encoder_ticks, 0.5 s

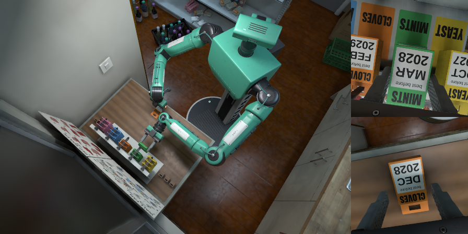R joints 38 33 -51 111 51 -106 38, 504 -165 71, 0 0 -100, -32 95 0, 67. L joints 70 16 -97 90 -4 -92 103, 731 59 176, 91 31 -26, -32 95 1, 55. Torso joints 742. Base. Camera 745 407 1441, -20 -30 -93, -85 53 1
2480,2428,1466,3312,2631,843,2484,67,2847,2230,943,3066,2007,1001,3220,55,742,0,0,2048

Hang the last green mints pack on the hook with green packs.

2483,2444,1408,3278,2629,913,2480,67,2850,2229,947,3022,2009,1044,3217,52,742,0,0,2048
